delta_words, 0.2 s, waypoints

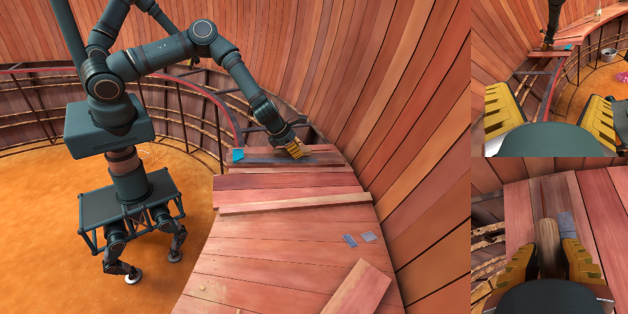R 227 440 678, 64 77 1, 1 1 -100, 33. L -183 240 1222, 53 32 -78, -82 41 -39, 87. Camera 479, 0 57 82, 100 0 0

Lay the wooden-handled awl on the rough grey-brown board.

R near 1 open 21 L right 0 open 1
